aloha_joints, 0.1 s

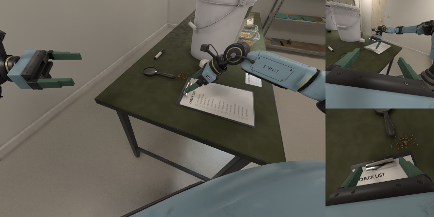R joints 43 68 -44 103 -93 58 -19, 499 -325 49, 44 44 -78, 69 -72 -1, 105. L joints 51 24 -23 76 -61 87 -68, 506 96 212, -16 -98 -10, -98 17 -10, 110. Torso joints 149. Camera 94 -28 418, 62 -24 -75, -36 -93 0
[0.888, 0.416, -0.399, 1.321, -1.068, 1.516, -1.189, 1.00, 0.747, 1.186, -0.776, 1.801, -1.628, 1.005, -0.325, 0.95, 0.149]

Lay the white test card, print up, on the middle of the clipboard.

[0.887, 0.416, -0.400, 1.321, -1.068, 1.516, -1.189, 1.00, 0.801, 1.222, -0.761, 1.826, -1.655, 1.090, -0.137, 0.88, 0.149]
